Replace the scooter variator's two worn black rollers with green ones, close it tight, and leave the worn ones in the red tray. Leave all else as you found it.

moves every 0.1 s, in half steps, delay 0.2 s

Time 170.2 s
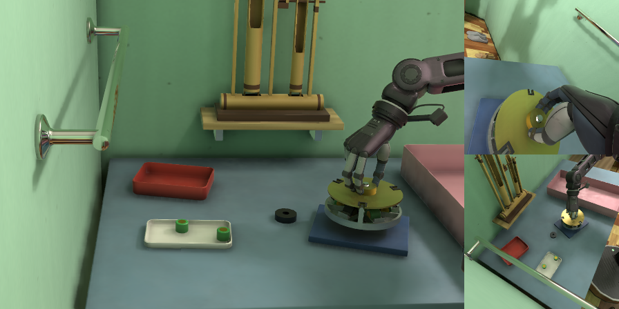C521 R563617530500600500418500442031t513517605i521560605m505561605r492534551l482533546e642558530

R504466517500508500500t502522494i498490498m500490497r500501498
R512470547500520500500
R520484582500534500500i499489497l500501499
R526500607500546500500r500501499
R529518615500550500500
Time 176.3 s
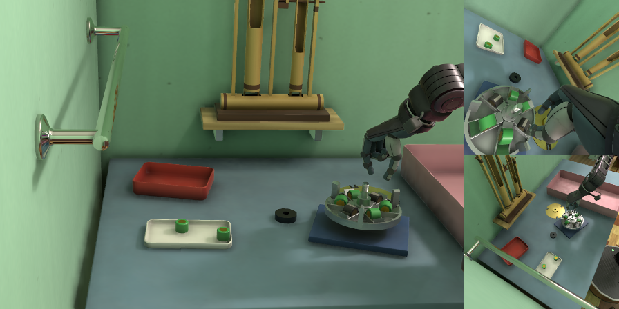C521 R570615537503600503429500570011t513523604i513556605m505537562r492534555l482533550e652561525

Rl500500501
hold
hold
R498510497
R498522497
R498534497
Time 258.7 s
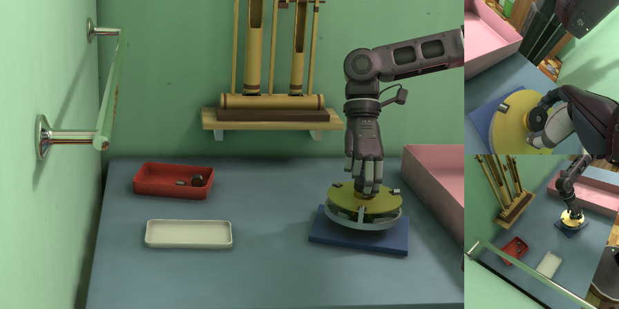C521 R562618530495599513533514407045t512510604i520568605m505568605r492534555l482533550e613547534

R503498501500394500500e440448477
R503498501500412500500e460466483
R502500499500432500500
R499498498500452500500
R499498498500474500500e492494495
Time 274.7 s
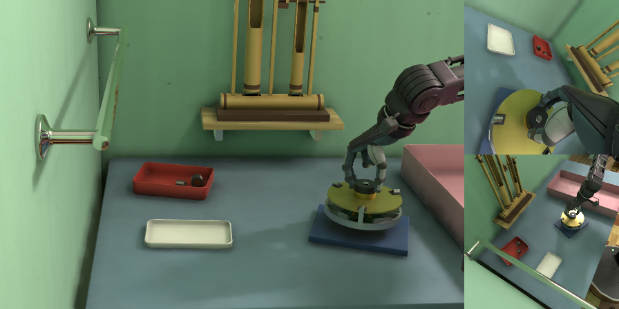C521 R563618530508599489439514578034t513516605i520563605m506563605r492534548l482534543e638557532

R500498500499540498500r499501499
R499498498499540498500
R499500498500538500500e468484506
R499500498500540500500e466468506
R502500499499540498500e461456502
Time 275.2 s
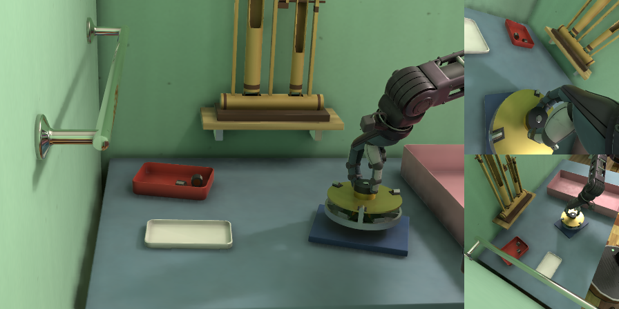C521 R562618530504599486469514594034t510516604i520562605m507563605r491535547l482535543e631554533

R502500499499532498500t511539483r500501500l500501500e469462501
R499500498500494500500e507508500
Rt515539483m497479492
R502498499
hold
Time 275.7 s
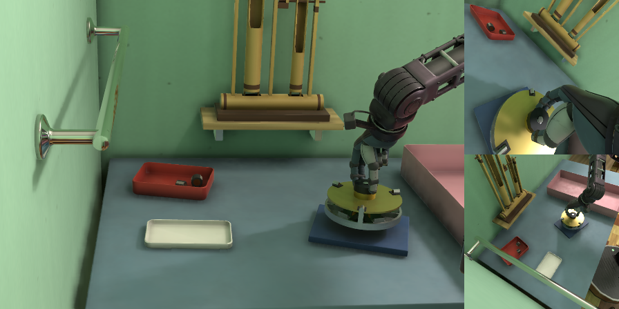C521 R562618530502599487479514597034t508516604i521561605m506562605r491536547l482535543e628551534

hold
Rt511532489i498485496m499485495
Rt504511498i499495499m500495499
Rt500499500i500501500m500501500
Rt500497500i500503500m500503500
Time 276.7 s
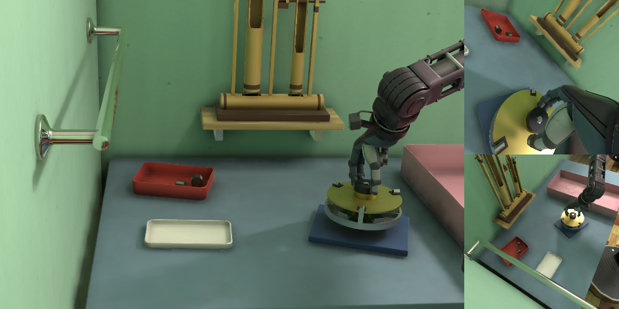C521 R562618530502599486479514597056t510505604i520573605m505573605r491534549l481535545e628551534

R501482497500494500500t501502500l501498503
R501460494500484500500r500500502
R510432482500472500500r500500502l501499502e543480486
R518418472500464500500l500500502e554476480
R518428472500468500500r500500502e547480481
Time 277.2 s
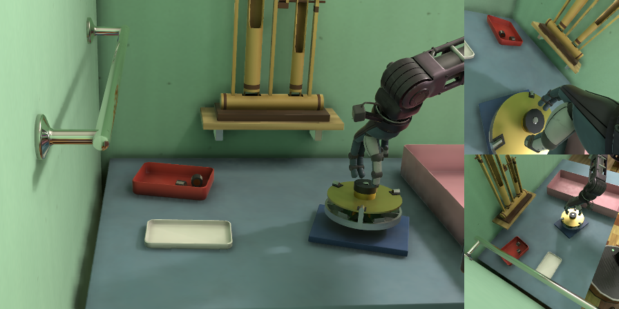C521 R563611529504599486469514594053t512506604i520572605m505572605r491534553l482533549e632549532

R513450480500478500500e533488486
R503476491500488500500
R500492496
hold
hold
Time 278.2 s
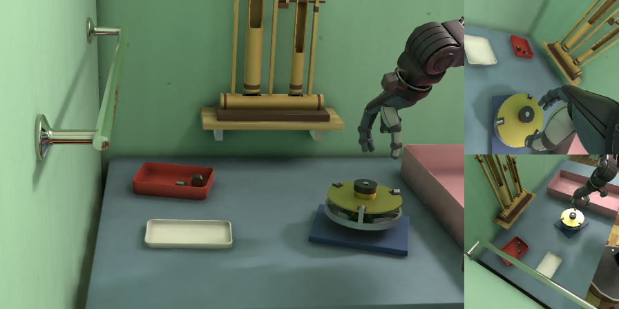C521 R566600525506599487453514587053t512506604i520572605m505572605r491534555l482533550e640546529

hold
hold
hold
hold
hold
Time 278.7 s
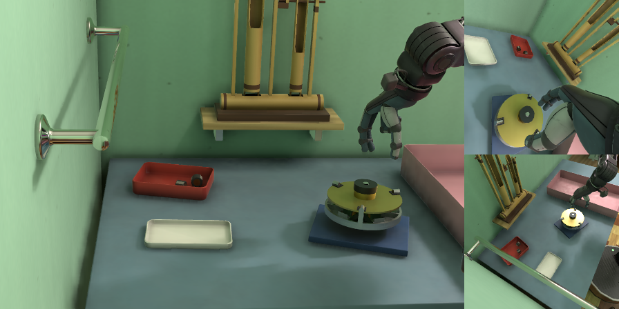C521 R566600525506599487453514587053t512506604i520572605m505572605r491534555l482533550e640546529

done
